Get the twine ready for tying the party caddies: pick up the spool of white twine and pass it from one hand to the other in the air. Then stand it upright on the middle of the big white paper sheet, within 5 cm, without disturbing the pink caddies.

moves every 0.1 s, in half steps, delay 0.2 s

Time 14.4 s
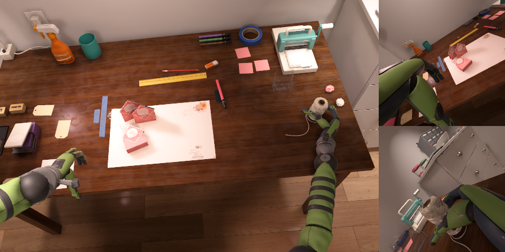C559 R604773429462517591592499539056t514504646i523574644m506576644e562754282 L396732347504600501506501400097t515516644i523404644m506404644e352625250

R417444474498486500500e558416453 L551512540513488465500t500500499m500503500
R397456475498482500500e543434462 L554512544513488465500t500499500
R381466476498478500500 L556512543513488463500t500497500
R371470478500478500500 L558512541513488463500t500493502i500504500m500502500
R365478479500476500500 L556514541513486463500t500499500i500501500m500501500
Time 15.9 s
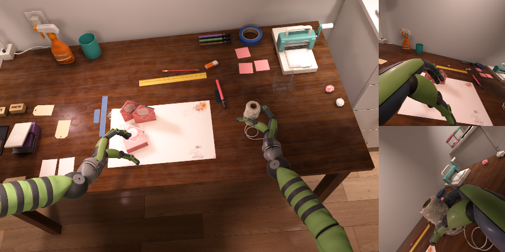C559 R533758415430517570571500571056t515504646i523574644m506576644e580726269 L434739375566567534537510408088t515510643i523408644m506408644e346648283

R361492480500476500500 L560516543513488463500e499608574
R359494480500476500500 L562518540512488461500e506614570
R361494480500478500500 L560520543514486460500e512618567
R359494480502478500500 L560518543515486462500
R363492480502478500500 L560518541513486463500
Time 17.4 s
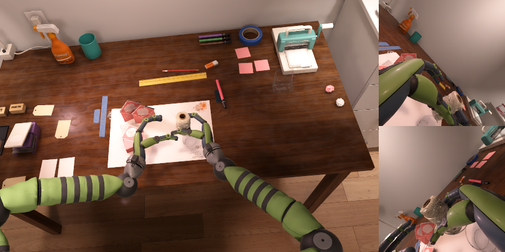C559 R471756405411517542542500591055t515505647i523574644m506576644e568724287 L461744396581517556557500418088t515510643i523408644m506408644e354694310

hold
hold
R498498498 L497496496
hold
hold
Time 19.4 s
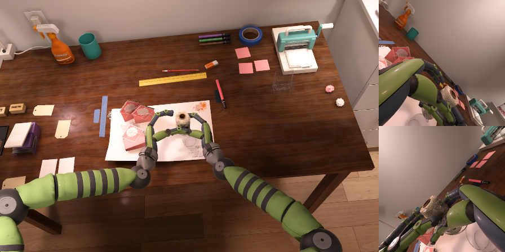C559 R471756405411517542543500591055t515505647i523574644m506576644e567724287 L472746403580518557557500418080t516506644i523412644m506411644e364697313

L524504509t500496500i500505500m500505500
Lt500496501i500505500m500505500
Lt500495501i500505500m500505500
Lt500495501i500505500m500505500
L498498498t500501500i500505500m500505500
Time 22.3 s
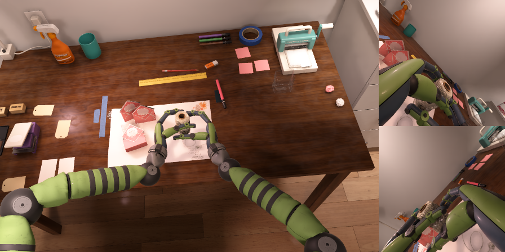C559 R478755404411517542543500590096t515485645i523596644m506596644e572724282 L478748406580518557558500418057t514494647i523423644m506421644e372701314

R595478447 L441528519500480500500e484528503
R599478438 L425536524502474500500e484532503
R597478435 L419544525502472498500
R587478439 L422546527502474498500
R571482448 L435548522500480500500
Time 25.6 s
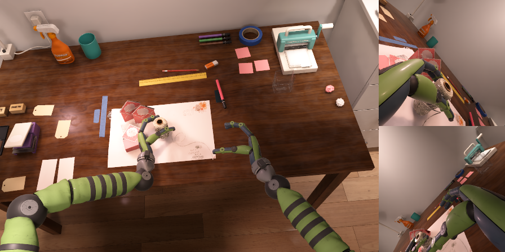C559 R511748385411517542542500591096t515485645i523596644m506596644e587726253 L455769415565517574575500434070t514501646i523417644m506415644e368715315

L495496497t501505499i500495500m500495500
L488494492t500505499
L476490485t500503499
L462484473
L452476457
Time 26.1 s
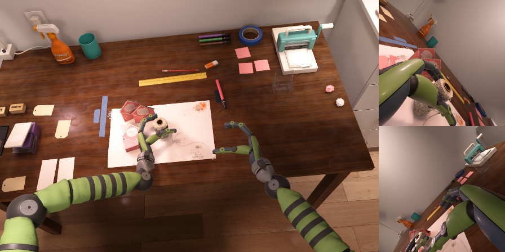C559 R511748385411517542542500591096t515485645i523596644m506596644e587726253 L454768415565517574575500434089t515511643i524407644m506407644e367714315

L445468442
L441458424
L438450411e418448478
L439446404
L445446403
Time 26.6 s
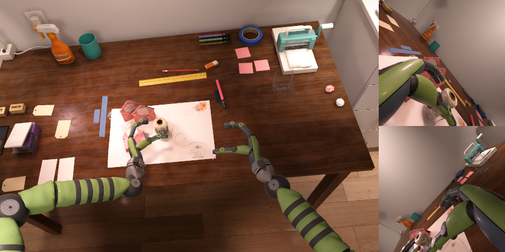C559 R511748385411517542542500591096t515485645i523596644m506596644e587726253 L446764406565517574576500434090t515512643i524407644m506407644e357708313

L456454417
L468464437
L480478461
L490488480
hold
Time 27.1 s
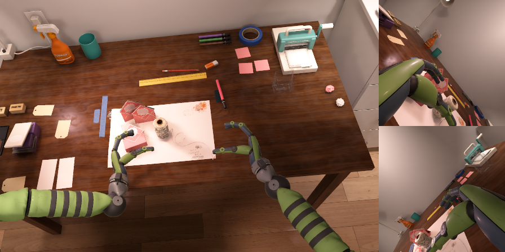C559 R511748385411517542542500591096t515485645i523596644m506596644e587726253 L435754388565517574575500434090t515512643i524407644m506407644e342696308

hold
hold
L498498498
hold
hold
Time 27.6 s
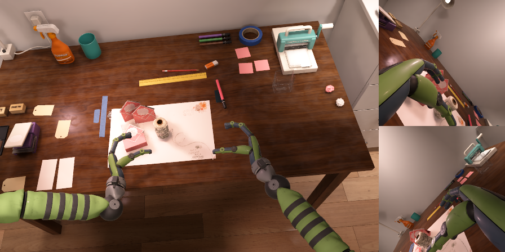C559 R511748386411517542542500591096t515485645i523596644m506596644e587726253 L434753386565517574575500434090t515512643i524407644m506407644e342695307

hold
hold
hold
hold
hold
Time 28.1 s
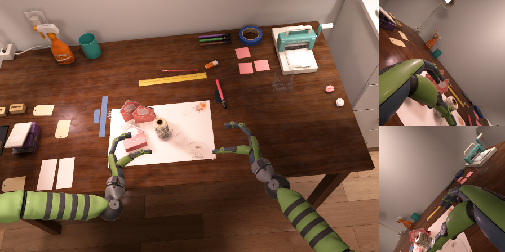C559 R511748385411517542542500591096t515485645i523596644m506596644e587726253 L434753386565517574575500434090t515512643i524407644m506407644e342695307

done
